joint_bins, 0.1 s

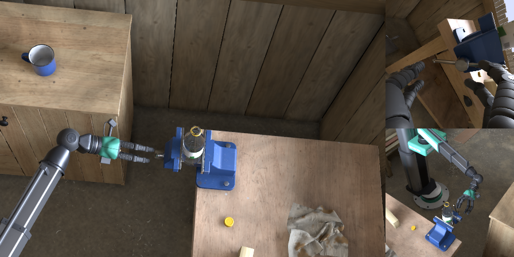R joints 20 147 177 -64 -67 105, 824 -499 920, 8 -91 -41, -41 -40 82, 90, tips 18 -50 147, 18 57 147, -18 35 147, -18 -57 147. Torso joints 690. Camera 121 -580 2679, 42 -4 -91, 7 -99 7

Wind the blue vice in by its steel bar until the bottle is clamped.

127 120 120 127 133 143 145 128 129 128 128 125 128 128 128 128 128 132 128 128
